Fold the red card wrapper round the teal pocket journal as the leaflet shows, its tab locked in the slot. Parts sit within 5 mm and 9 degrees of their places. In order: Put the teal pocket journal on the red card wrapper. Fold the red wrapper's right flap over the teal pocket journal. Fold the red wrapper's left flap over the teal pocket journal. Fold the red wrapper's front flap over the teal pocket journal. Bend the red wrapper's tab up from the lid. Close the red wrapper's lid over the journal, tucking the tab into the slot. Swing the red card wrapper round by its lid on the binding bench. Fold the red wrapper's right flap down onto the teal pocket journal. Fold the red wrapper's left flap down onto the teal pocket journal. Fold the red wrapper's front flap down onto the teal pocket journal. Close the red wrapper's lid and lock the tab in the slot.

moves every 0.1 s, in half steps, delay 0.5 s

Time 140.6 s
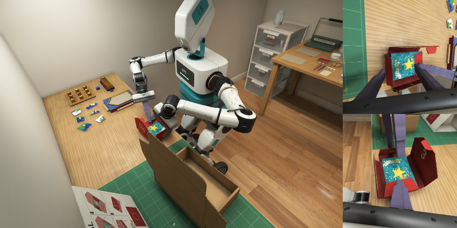C542 R450699459519576438404500471000e422662573 L464691437467589532435454561090e558640393

L483514520487500483500
L485522517485500479500
L487528513483500478500
L492530509482500477500
L494530506482500477500
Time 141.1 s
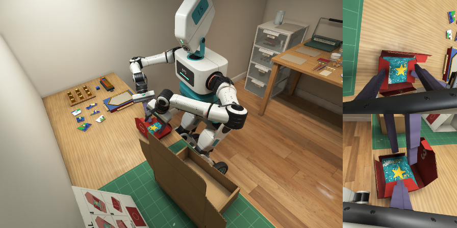C542 R450699459519576438404500471000e422662573 L456690442468592524427460555090e546634395

L497528501483500478500e440482531
L499524497487500483500
L502520497490500489500
L502518497494500494500
L501512498
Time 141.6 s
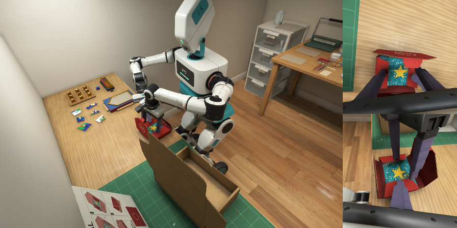C542 R450699459519576438404500471000e422662573 L453696445487599510421484559090e529629400

hold
hold
R499486506502498501500
R500464514503494502500
R505452522501484506500
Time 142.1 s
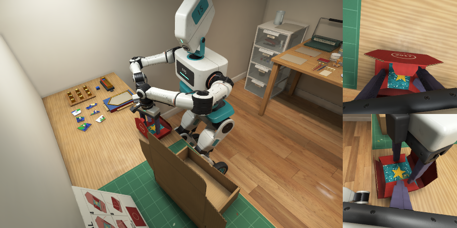C542 R450699459519576438404500471000e422662573 L453701445500600500420500560090e517626406

R511460531502474508500 L501510498502500501496
R520470536503468511500 L500510500
R528480539503468514500 L500510500500500500492
R542492543504470517500
R551504546504474519500
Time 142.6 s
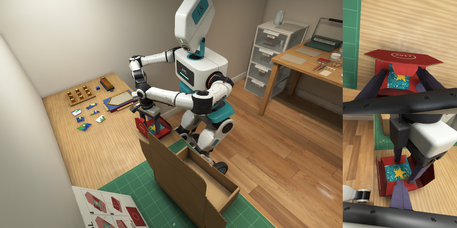C542 R451694462520577439406499467000e422660574 L453701445500600500420500560090e517626406

R553518540504474519500
R547532527506476518500 L500510500
R529544506503480514500
R512546489501486510500e501510479
R503530488e500504488
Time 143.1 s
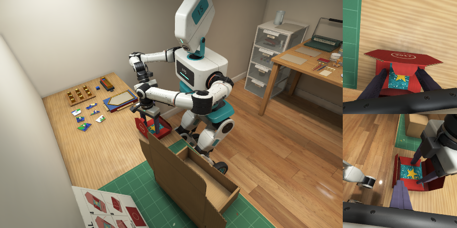C542 R459688473526581448419488442000e421655577 L453701445500600500420500560082e517626406

hold
R498500499
hold
hold
hold
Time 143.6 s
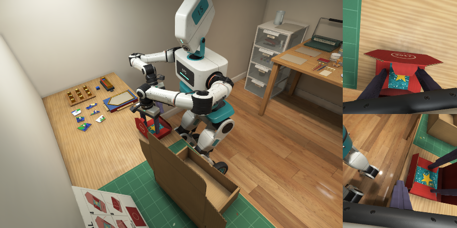C542 R468698476523586454433479428000e421655574 L453701445500600500420500560082e517626406

R498500499
R497500498
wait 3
R489500488502500501500 L499510502503500499496
R478500479 L498510503
R475498480501500494500
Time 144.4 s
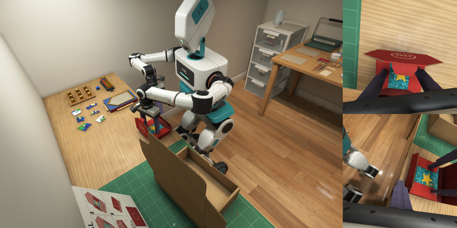C542 R467698476523586454433479428000e421655573 L453701445500600500420500560082e517626406

R476496482500498488500
R477496483498498485500
R481496486500500481500
R481496488503500480500
R485500490503498480500
R488504493503492480500
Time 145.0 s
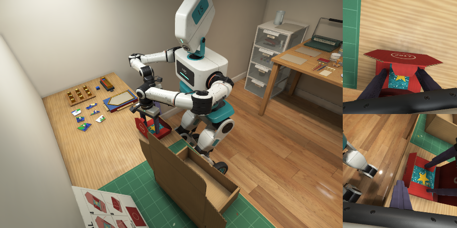C542 R464697472524586455433481428000e421655571 L453701445500600500420500560082e517626407

R490504496503486483500
R494508499505484484500
R497512501506488487500
R499514502504494493500
R501516503501498498500
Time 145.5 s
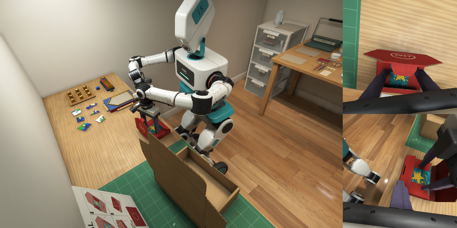C542 R459696469540581456432494427000e422660571 L453701446500600500420500560078e517626407

R501514503
hold
hold
L499490502
L499466502502500501480
